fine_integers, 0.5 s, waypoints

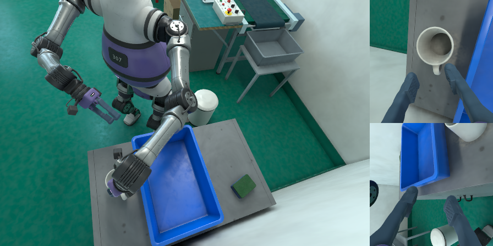R 474 223 1071, -2 83 -56, 17 -55 -82, 46. L 663 399 1058, 15 -26 -95, -90 35 -24, 44. Camera 680 551 1693, -47 -11 -88, -46 88 14
47384,22267,107068,-21617,-1973,-818,4556,66290,39914,105752,17110,-25702,4697,4425

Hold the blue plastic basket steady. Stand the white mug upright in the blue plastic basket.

48095,27406,103416,-22297,-79,-57,4556,67372,39851,103925,15021,-27549,47,4424
